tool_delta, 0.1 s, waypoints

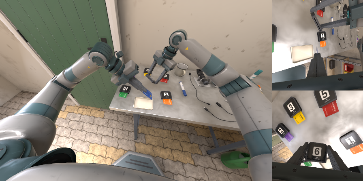R 113 397 470, -32 95 3, 59 23 -77, 69. L 40 357 326, 65 76 1, 76 -65 -3, 0. Camera 489, 0 74 67, 100 0 0

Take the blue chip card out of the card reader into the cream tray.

R500487508500509480490 L497478526496489508500
